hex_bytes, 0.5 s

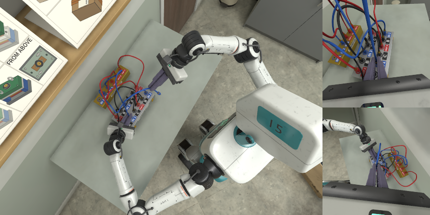R -40 698 251, -55 79 -29, -47 -1 88, 5. L -187 974 176, 12 72 68, 98 2 -20, 8. Base. Camera 1085, 0 97 22, 100 0 0

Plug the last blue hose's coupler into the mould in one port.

800800800800800800FFF8CE7EE73585189F824FFF800800800
